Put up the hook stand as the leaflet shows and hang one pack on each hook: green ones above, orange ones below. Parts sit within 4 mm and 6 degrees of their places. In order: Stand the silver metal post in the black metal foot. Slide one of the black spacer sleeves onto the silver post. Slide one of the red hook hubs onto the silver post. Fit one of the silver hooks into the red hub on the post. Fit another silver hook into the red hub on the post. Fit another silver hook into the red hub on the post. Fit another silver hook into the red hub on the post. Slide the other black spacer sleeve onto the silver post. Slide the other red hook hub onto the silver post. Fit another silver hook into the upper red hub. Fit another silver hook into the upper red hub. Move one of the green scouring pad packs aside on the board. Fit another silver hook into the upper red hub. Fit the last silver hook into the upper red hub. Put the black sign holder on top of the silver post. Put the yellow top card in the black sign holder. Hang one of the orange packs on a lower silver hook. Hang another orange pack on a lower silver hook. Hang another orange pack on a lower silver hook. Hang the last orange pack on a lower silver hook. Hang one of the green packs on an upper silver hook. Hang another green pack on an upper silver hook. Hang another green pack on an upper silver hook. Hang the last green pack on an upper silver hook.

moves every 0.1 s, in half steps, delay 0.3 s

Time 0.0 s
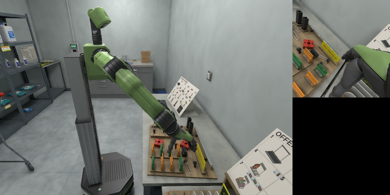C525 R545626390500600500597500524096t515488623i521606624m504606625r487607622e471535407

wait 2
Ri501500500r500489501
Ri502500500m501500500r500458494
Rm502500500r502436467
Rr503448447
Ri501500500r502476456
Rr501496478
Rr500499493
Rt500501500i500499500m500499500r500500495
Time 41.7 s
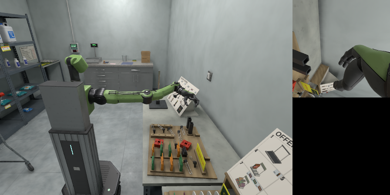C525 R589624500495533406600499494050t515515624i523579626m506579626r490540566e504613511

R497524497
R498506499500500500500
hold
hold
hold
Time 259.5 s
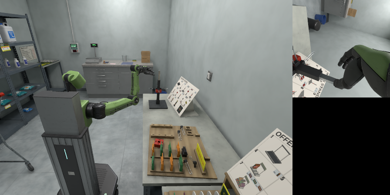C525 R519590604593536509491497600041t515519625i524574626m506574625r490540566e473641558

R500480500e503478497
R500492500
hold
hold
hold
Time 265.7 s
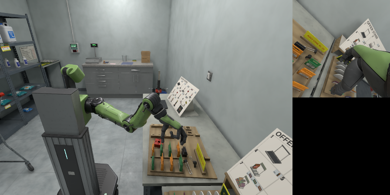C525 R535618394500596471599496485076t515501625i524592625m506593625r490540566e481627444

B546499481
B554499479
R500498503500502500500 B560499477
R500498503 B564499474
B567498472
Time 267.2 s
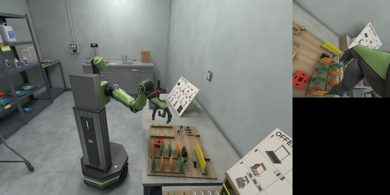C525 R524618442492596472592496461076t515501625i524592625m506593625r490540566e484627502

hold
hold
hold
R498500499500500500500
hold
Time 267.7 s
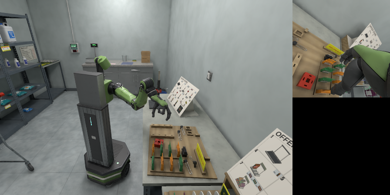C525 R525618449492596473591496458076t515501625i524592625m506593625r490540566e486627511

hold
hold
hold
hold
R498520499504498498500
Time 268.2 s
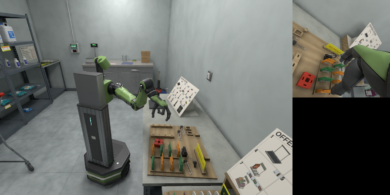C525 R524618448492596473591496458076t515501625i524592625m506593625r490540566e486627511

R498544493508494499500
R498568490514492499500
R498582493517490499500
R500586497515490497500
R502584501517490496500
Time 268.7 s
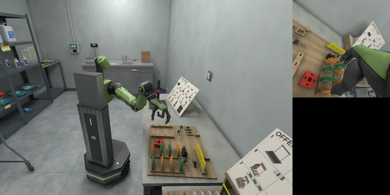C525 R524624447493597477592497460076t515501625i524592625m506593625r490540566e486629511

R502582507517490496500
R502580510515490497500
R502564510513492497500
R501542508510494498500
R498520506
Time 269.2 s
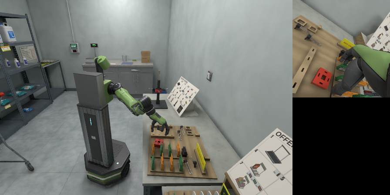C525 R524648448498600492595500469076t515501625i524592625m506593625r490540566e486640513

R499506502
hold
hold
hold
hold
R499498502
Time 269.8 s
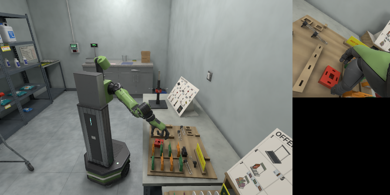C525 R525656449499600497596500472076t515501625i524592625m506593625r490540566e486645514

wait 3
R500510500501500498500
R502524501504498498500
R500536500506498500500
R500540500504498498500
R498536499504498498500
R497530500
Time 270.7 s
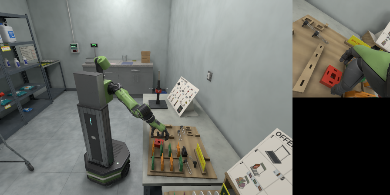C525 R525659450500600499596500473076t515501625i524592625m506593625r490540566e487646514

R499524502501498498500
R502518501501498498500
R501514498
R501514498
R500510500
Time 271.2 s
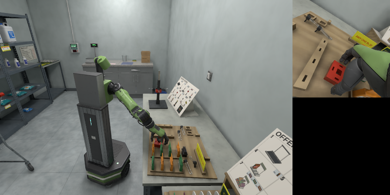C525 R525668450501600502597500475076t515501625i524592625m506593625r490540566e486650515

hold
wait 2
Rt500504500i500494500m500495500
hold
Ri500494500m500495500
Rt500504500i500494500m500495500
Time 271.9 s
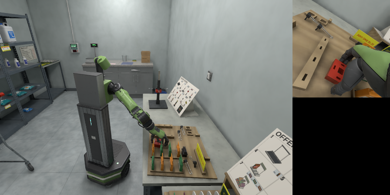C525 R525670450501600502597500475076t515501625i524592625m506593625r490540566e486651516

Ri500495500m500495500
Rt500504500i500495500m500495500
Rt500504500i500495500m500495500
Ri500495500m500495500
Rt500504500i500499500m500495500
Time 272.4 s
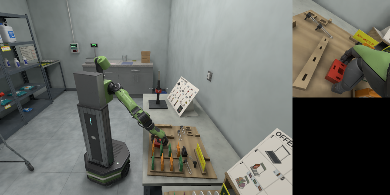C525 R525670449501600502597500475062t515507625i524583625m506585625r490540566e486651516

Rt500499500m500495500
Rt500506500i499497500m500498500
Rt500517498i499491499m500493498r500500497
Rt501529495i499486498m500489496
Rt502530495i499486498m500487496r500500497
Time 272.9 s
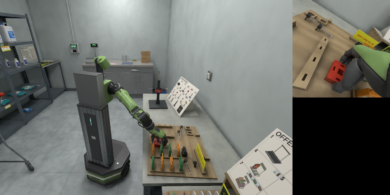C525 R525670449501600502597500475056t515509625i524580625m506579626r490540566e486651516

Rt502531494i499483497m500484496r500500497
R500496500
R500488500r500500497e500490500
R499476502i498484497m499485496r500501497e500478500
R499466502e500466500
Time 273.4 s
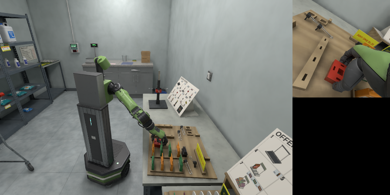C525 R525670449501600502597500475052t515511624i524578625m507579625r490540563e486651516

R500456500t503531494r500501497e500460500
R500450500e500456500
R500450500e500456500
R500456500r500501499e500458500
R498460499e500460500
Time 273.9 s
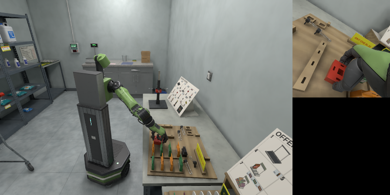C525 R525663450501600502597500475052t515511625i524578625m506578625r490542558e486644516

R498456499e500458500
R500454500e500456500
R499454502e500456500
R499456502e500456500
R500454500e500456500
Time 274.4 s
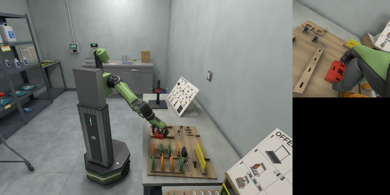C525 R525651449501600502597500475052t515511625i524578625m506578625r490543556e486632516

R500456500e500456500
R500454500e500456500
R500456500e500456500
R500454500e500456500
R497454500e500456500
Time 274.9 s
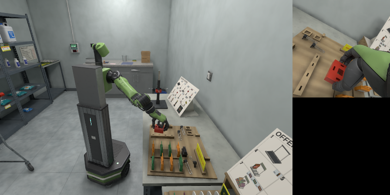C525 R525639450501600502597500475052t515511625i524578625m506578625r490543556e486620516

R497456500e500458500
R500466500e499462502
R500478500e499472502
R500490500e499486502
hold
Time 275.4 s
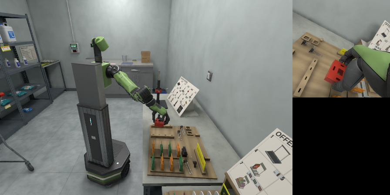C525 R525627450501600502597500475052t515511625i524578625m506578625r490543556e486608516

hold
hold
hold
B498500497
B489500486
B475501468
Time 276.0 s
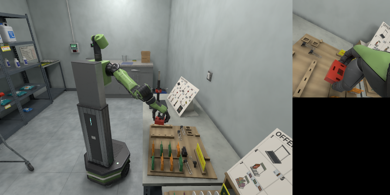C525 R525624449501600502597500475052t515511625i524578625m506578625r490543556e486604516

R494502492 B462502452
R489504488 B454502443
B452502440
B455502443
B463502452
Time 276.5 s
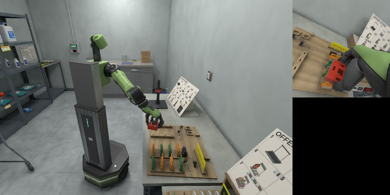C525 R510624430501600502594500466052t516511625i524578625m506578625r490543556e476604498

B475501468
B489500487
R509494508
hold
hold
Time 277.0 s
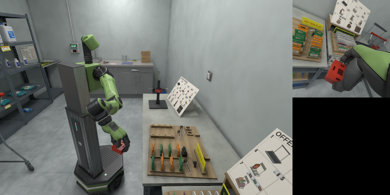C525 R469624389502600502586499449052t515511625i524578625m506578625r490543556e451605464

hold
hold
hold
hold
hold
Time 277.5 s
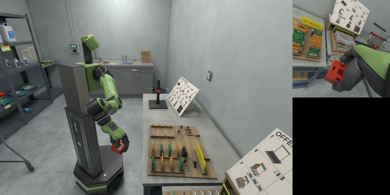C525 R470624389502600502586500449052t516511625i524578625m506578625r490543556e451604464

hold
hold
R500492500e500494500
R500480503e500482500
R499468502e500470500
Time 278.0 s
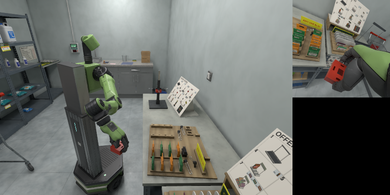C525 R470624389502600502586500449052t516511625i524578625m506578625r490543556e450604464

R497458500e500460500
R498448499e500454500
R500446500e501452498
R502450501e500454500
R500454500e500456500
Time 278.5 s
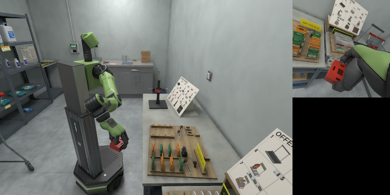C525 R470617389502600502586500449052t516511625i524578625m506578625r490543556e450599464

R500454500e500456500
R498454499e500456500
R499452502e500456500
R499456502e500456500
R500456500e500456500
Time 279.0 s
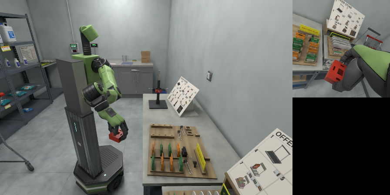C525 R470604389501600502586500449052t516511625i524578625m506578625r490543556e450586464

R500454500e500456500
R500452500e500454500
R500452500e500456500
R500460500e500458500
R499472502e499466502
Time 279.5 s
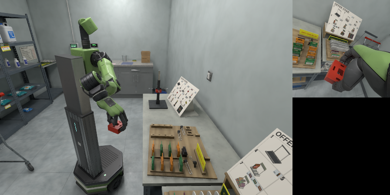C525 R470592389501600502586500449052t516511625i524578625m506578625r490543556e450573464

R497486500e499480502
hold
hold
hold
hold
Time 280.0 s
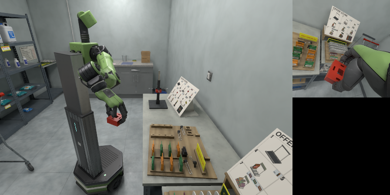C525 R470583389502600502586500449052t516511625i524578625m506578625r490543556e450564464

R496476489494506500500
R491454474487514500500
R485432459482522500500
R482416453477524499500
R485404453474524499500
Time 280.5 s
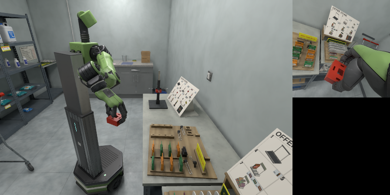C525 R469581388501600500585499448052t516511625i524578625m506578625r490543556e450563463

R489400457474524497500
R494398464473522495500
R494398469474520494500
R494396476474520494500
R493396481472518492500
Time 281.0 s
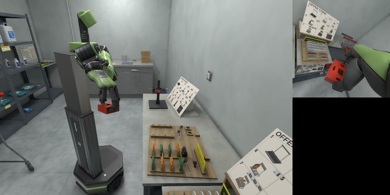C525 R466559376500598480572486432052t516511625i524578625m506578625r490543556e447555460

R494394485472516492500
R499394489474514491500
R502394494472512490500
R504392498472512490500
R507394504472510490500
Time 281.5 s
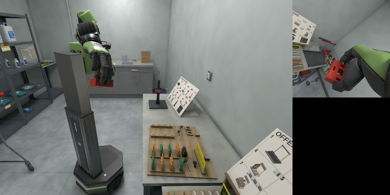C525 R464528368500589454556462427052t516511625i524578625m506578625r490543556e445544458

R509396508472508490500
R513396513473506488500
R516396518473506488500
R518396523473504488500
R518398525473502488500
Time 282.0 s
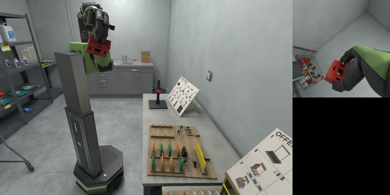C525 R466502368502576435546441433052t516511625i524578625m506578625r490543556e444537457

R521402531473500488500
R524406536473498488500
R526408540473498488500
R528410542474496491500
R527412546474496491500
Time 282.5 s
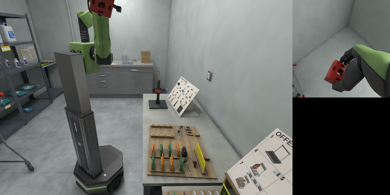C525 R471474374507557418536422449052t516511625i524578625m506578625r490543556e444528458

R527414549475494489500t501531494m499486497
R529416553475494489500
R535418555475492489500
R537420562475490489500
R538424566476490491500
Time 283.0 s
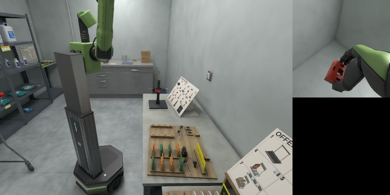C525 R479449385514535408529409470052t516511625i524578625m506578625r490543556e445520460

R539430569477490494500
R537436571477488494500
R538438573477486494500
R538440579477486494500
R541444582478486495500
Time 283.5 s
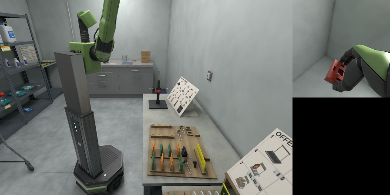C525 R490427401524513404523403493052t515511625i524578625m506578625r490543556e447512462

R544448584478484495500
R544454584480484496500
R543458583480484496500
R543464583478482498500
R544468584478482498500
